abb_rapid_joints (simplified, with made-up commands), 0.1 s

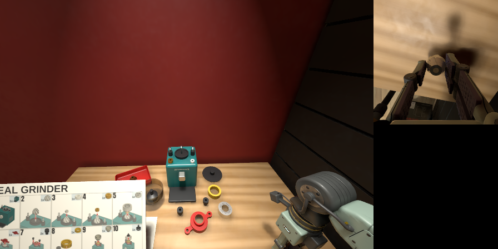R joints 100 94 -76 135 -77 97 0, 505 -179 78, 0 0 -100, 58 -81 0, 34. Torso joints 599. Base. Camera 242 30 576, 83 29 -47, 33 -94 0
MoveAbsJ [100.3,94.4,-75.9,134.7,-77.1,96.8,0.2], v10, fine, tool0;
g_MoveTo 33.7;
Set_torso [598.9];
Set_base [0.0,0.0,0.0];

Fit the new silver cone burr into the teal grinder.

MoveAbsJ [91.3,97.9,-73.5,133.8,-72.9,96.0,9.0], v400, fine, tool0;
g_MoveTo 26.4;
